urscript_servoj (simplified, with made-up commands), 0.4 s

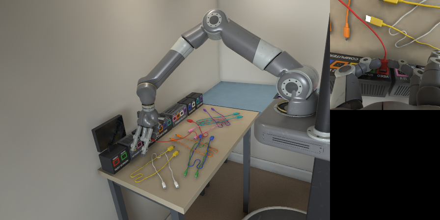R joints 3 51 37 92 -54 54 -65, 632 245 49, 7 3 -100, -20 98 2, 14, tips 0 -22 156, 30 121 160, 0 16 159, -30 121 160. Torso joints 747. Base. Camera -143 940 653, 63 -67 -40, -76 -64 -13
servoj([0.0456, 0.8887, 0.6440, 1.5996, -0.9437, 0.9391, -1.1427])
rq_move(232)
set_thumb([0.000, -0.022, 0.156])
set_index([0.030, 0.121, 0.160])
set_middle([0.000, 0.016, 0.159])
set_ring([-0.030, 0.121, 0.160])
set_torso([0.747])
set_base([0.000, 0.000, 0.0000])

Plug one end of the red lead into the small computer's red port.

servoj([0.0430, 0.8938, 0.6417, 1.5891, -0.9449, 0.9418, -1.1457])
rq_move(255)
set_thumb([0.000, -0.004, 0.146])
set_index([0.030, 0.122, 0.159])
set_middle([0.000, -0.014, 0.139])
set_ring([-0.030, 0.122, 0.159])
